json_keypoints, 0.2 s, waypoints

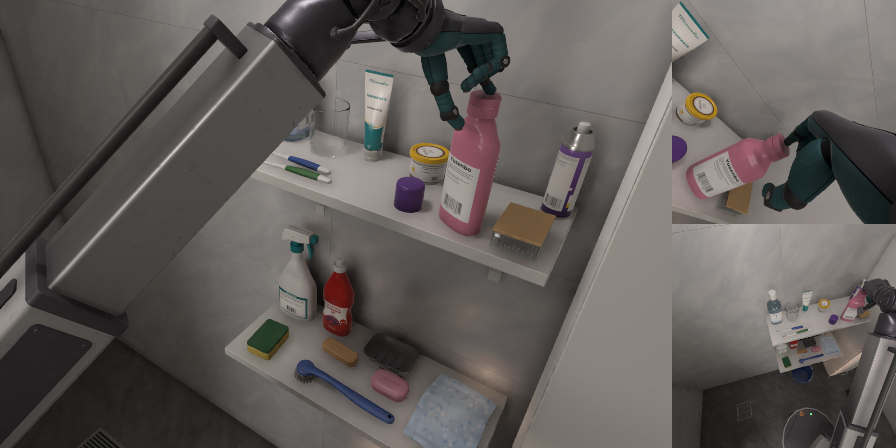R 258 -722 1552, -11 -46 -88, 56 -76 33, 36, tips 15 10 122, 14 87 122, 6 36 86, -9 31 79, -18 32 70. Camera -284 -421 1753, 81 -19 -55, -21 -98 4
{"arm": {"points": [271.3, -666.2, 1657.4, 241.8, -700.4, 1542.7, 273.3, -743.4, 1561.3], "thumb": [15.2, 9.9, 122.1], "index": [14.2, 86.8, 122.4], "middle": [6.1, 36.0, 86.4], "ring": [-9.1, 31.4, 78.7], "little": [-18.2, 32.2, 70.2]}}

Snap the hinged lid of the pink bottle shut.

{"arm": {"points": [271.7, -666.7, 1653.7, 242.3, -700.8, 1539.2, 273.1, -742.9, 1557.0], "thumb": [15.3, 9.7, 122.1], "index": [14.9, 84.2, 122.9], "middle": [6.4, 36.1, 86.5], "ring": [-8.8, 31.0, 77.3], "little": [-17.6, 31.9, 71.0]}}
